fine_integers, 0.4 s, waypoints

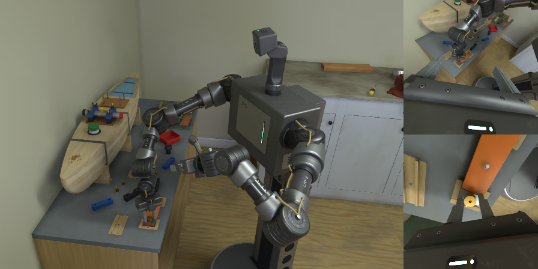R 526 -165 40, 0 0 -100, -100 -3 0, 34. L 457 86 488, 0 -82 -57, -100 1 -3, 110. Base. Camera 938 1053 1273, -41 -75 -52, -89 46 4
52592,-16502,3959,22531,-21831,-24,3397,45679,8564,48776,16204,-16641,8783,11000,0,0,0

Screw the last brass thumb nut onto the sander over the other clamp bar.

52514,-16564,4117,29600,-10413,4,3397,45674,8553,48775,16208,-16644,8783,11000,6,0,3
